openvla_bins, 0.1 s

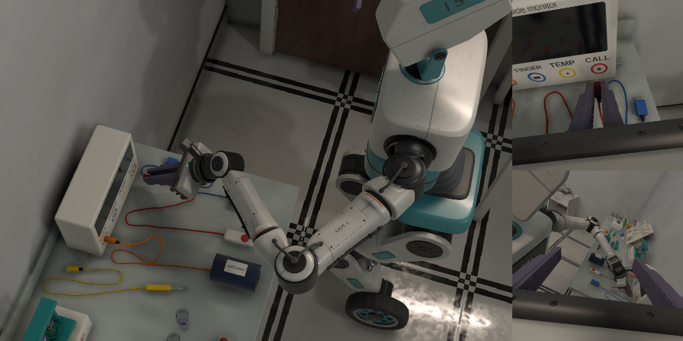R 155 -378 1702, -19 97 -14, -95 -21 -21, 128. L -259 15 1939, -75 10 65, 27 -85 45, 13. Base. Camera 1779, 3 -47 -88

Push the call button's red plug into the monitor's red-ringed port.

128 128 128 128 128 128 255 125 126 129 128 128 128 0 128 128 128
